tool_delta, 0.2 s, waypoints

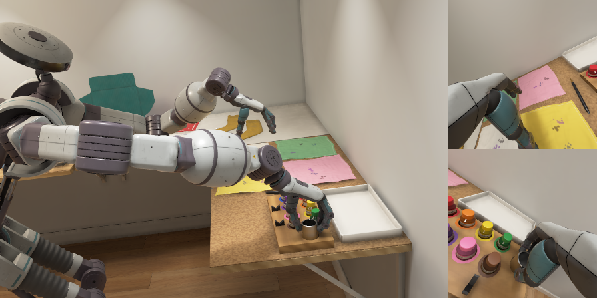R 162 697 1174, 1 100 0, 100 -1 2, 38, tips 22 30 153, 30 88 154, 6 88 155. L 52 572 1698, 0 100 0, -97 0 -23, 119, tips 22 14 152, 30 -130 154, 6 -130 154. Base. Camera 759, -4 34 94, 99 13 0

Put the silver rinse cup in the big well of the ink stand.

R500500505500500500485t501511498i500494499m500496499 L500500500
